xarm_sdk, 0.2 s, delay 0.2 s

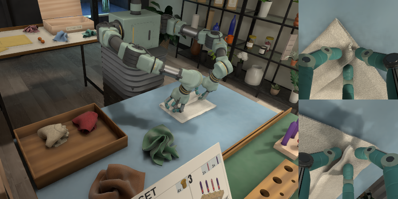R 515 -93 27, -43 -1 -90, -90 -3 43, 24, tips 0 -21 146, 17 10 146, -17 10 146. L 515 132 27, -42 0 -91, 21 97 -10, 25, tips 0 21 146, 17 -10 146, -17 -10 146. Base. Camera 1205 -825 712, -65 54 -54, 61 79 6
right.set_servo_cartesian([515.0, -92.6, 27.1, 154.8, 0.4, -88.3])
right.set_gripper_position(145)
right.move_thumb(0.0, -20.6, 146.3)
right.move_index(17.1, 10.3, 146.2)
right.move_middle(-17.2, 9.8, 146.1)
left.set_servo_cartesian([514.7, 131.6, 27.1, -173.6, -24.3, 165.5])
left.set_gripper_position(148)
left.move_thumb(0.0, 20.8, 146.5)
left.move_index(17.5, -10.1, 146.2)
left.move_middle(-17.3, -10.3, 146.1)
base.move(0.0, 0.0, 0.0)

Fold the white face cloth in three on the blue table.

right.set_servo_cartesian([519.7, -91.8, 31.4, 159.8, 0.7, -88.0])
right.set_gripper_position(236)
right.move_thumb(0.0, -27.6, 146.3)
right.move_index(24.1, 14.3, 146.2)
right.move_middle(-24.2, 13.8, 146.1)
left.set_servo_cartesian([518.7, 131.6, 31.7, -175.4, -19.7, 166.1])
left.set_gripper_position(238)
left.move_thumb(0.0, 27.8, 146.4)
left.move_index(24.5, -14.1, 146.2)
left.move_middle(-24.3, -14.3, 146.1)
base.move(0.0, -0.1, 0.0)
